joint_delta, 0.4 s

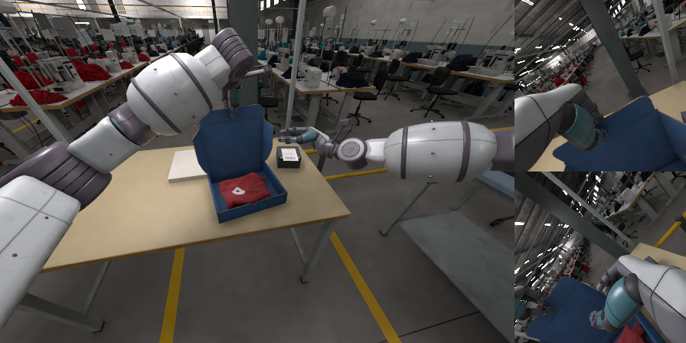R joints -44 112 51 113 135 17 50, 792 -240 257, 39 92 -11, 90 -40 -16, 45, tips 21 25 153, 30 91 155, 6 90 154. L joints 108 15 -62 88 31 -97 64, 884 -53 333, 20 3 -98, -97 -16 -20, 0, tips 22 -46 153, 29 -64 154, 6 -64 154. Torso joints 431. Base. Camera 222 -17 575, 76 -15 -63, -20 -98 0

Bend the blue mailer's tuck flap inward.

Rt500500500i500500500m500500500 L491513480543443514527500t502484495i500512495m500505497 B500500500
